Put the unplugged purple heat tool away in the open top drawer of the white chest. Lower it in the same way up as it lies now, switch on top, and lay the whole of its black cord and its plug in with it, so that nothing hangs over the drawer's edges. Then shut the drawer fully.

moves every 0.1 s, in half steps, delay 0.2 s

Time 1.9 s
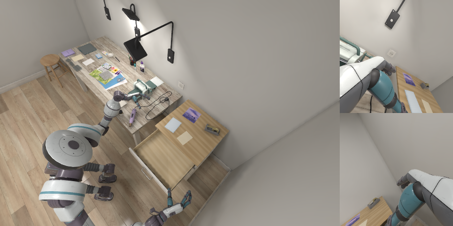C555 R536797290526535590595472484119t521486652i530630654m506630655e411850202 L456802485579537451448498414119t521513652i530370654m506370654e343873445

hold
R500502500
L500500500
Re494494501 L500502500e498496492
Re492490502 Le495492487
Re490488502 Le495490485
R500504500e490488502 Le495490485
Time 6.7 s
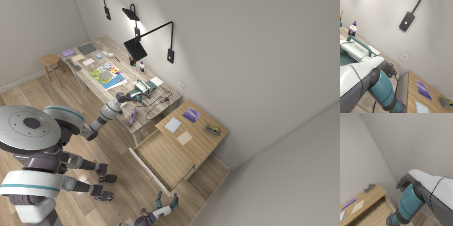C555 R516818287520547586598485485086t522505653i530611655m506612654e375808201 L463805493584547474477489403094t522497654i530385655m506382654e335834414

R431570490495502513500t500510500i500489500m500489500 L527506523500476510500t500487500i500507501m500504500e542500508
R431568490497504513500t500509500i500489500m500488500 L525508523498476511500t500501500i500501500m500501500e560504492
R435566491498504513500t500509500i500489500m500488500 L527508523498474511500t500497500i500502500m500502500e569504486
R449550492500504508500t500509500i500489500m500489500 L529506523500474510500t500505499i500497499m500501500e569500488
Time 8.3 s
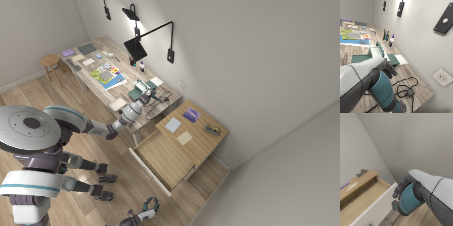C555 R490844282516554583598500481001t522549650i530568652m506572653e350808197 L485814516564570531554487417090t522497653i530387655m506387654e382829415

L525524521508482509500
Ri500504501 L533540530508484509500
Rm500501500 L540554535510488508500
L532554528507492505500
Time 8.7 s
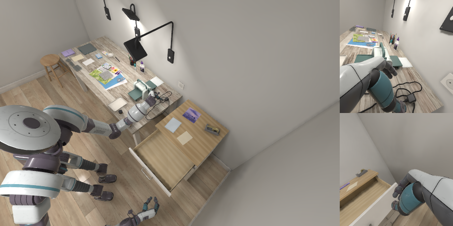C555 R490844282516554583598500481012t521542653i530574655m506575655e350808197 L490819521555572543566494425090t522497653i530387655m506387654e391825415

L520542518
L510522508
hold
hold
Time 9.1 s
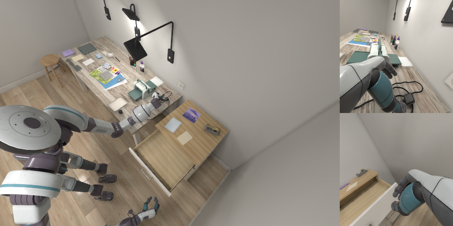C555 R490844282516554583598500481014t521541653i530575655m506575655e350808197 L496829527550572548570499428090t522497653i530387655m506387654e396822417

hold
L514514509500502500500t500496500i500501500m500502500
L530526518t500493500i500505500m500505500
L537534523500504500500
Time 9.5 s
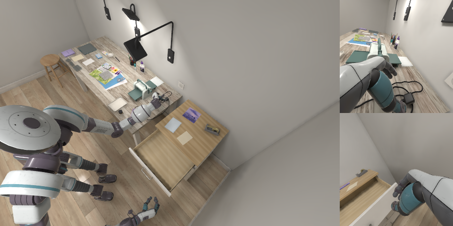C555 R490844282516554583598500481014t521541653i530575655m506575655e350808197 L497830527551572548569499428090t522497653i530387655m506387654e396822417

L539536523t500493500i500505500m500505500e519480525
L537534523500504500500t500494500i500505500m500505500
L535532521i500505500m500505500
L528530517t500495500i500505500m500505500
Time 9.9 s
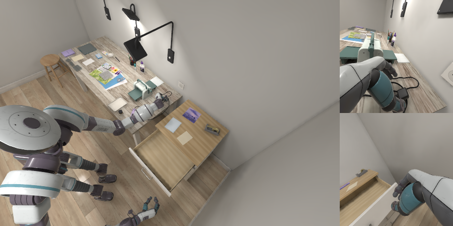C555 R490844282516554583598500481014t521541653i530575655m506575655e350808197 L505837531551572547568499427077t522489653i530392655m506392654e400819421

L519526514t500496500i500505500m500505500
L515522511t500496500i500505500m500505500
L512520510t499496500i500505500m500505500
L507514507t499496501i500505500m500505500
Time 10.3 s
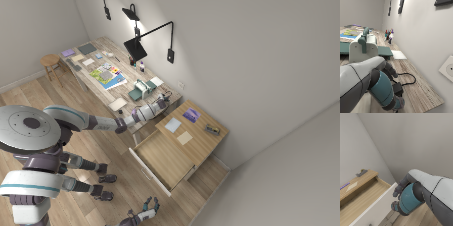C555 R490844282516554583598500481014t521541653i530575655m506575655e350808197 L511843535552572546567499426065t522483653i530399655m506398655e405814425

Li500505500m500505500
Lt500497500i500505500m500505500
Lt500496500i500505500m500505500
Lt500496500i500505500m500505500
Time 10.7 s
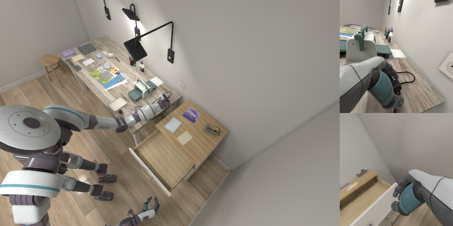C555 R490844282516554583598500481014t521541653i530575655m506575655e350808197 L512846536552572546567499426055t521479654i530404655m506404655e407813426

Lt500496500i500505500m500505500
Lt500496500i500505500m500505500
Lt500495500i500505500m500505500
Li500505500m500505500
